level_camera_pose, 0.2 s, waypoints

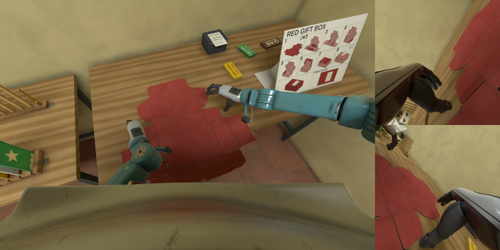R 134 568 420, -28 93 24, -71 -37 60, 96, tips 15 -8 123, 21 106 124, 4 106 125. L -220 582 264, -42 88 21, 32 37 -87, 43, tips 18 -12 125, 21 -70 125, 4 -69 125. Base. Head -1 62. Camera 633, 0 89 47, 100 0 0
R533642355472593524429463560096t500500500i500500500m500500500 L445645316458588521532537413043t500500500i500500500m500500500 B500500500 E500500

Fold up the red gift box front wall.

R524641353477596517421471554096t500496500 L447643312472589537521543412033t497488499 E501500
